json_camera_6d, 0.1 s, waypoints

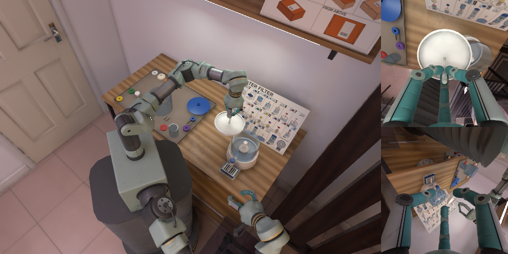R 192 288 985, -27 -20 94, -24 -93 -26, 40, tips 0 -28 147, 24 14 147, -24 14 147. L 207 -66 1256, 1 59 81, 100 -5 2, 4, tips 0 10 146, 9 -5 146, -8 -5 146. Base. Camera 1268, -2 -59 -81
{"right": {"position": [0.192, 0.288, 0.985], "rotation": [-0.933, 0.298, -0.202, -0.242, -0.934, -0.263], "gripper": 0.040, "thumb": [0.000, -0.028, 0.147], "index": [0.024, 0.014, 0.147], "middle": [-0.024, 0.014, 0.147]}, "left": {"position": [0.207, -0.066, 1.256], "rotation": [-0.055, -0.808, 0.587, 0.998, -0.052, 0.022], "gripper": 0.004, "thumb": [0.000, 0.010, 0.146], "index": [0.009, -0.005, 0.146], "middle": [-0.008, -0.005, 0.146]}, "base": [0.000, 0.000, 0.000]}

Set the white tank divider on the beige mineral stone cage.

{"right": {"position": [0.192, 0.288, 0.985], "rotation": [-0.935, 0.296, -0.197, -0.242, -0.935, -0.258], "gripper": 0.040, "thumb": [0.000, -0.029, 0.147], "index": [0.024, 0.014, 0.147], "middle": [-0.025, 0.014, 0.147]}, "left": {"position": [0.244, -0.031, 1.243], "rotation": [0.084, -0.809, 0.582, 0.996, 0.058, -0.063], "gripper": 0.003, "thumb": [0.000, -0.004, 0.138], "index": [-0.010, 0.007, 0.133], "middle": [0.011, 0.006, 0.133]}, "base": [0.000, -0.001, 0.000]}
